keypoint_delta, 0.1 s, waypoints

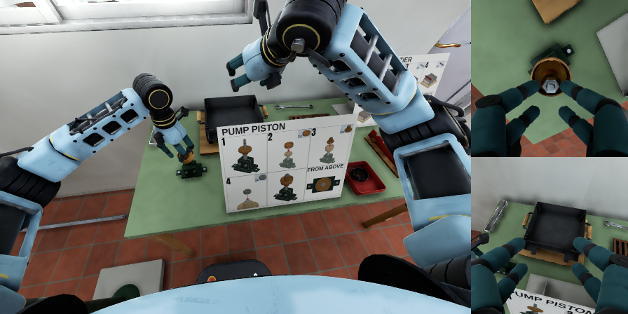R 32 208 402, -26 70 67, 93 0 36, 57, tips 19 -37 131, 19 37 131, -19 37 131, -19 -37 131. L -188 433 342, 0 100 0, 90 0 -43, 24, tips 19 20 131, 19 -20 131, -19 -20 131, -19 20 131. Base. Camera 1378, 0 80 60, 100 0 0

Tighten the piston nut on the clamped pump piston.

R500500500504500502496500498t500500500i500500500m500500500r500500499 L510500498495500521506500477t500494500i500504500m500504500r500496500 B500501499
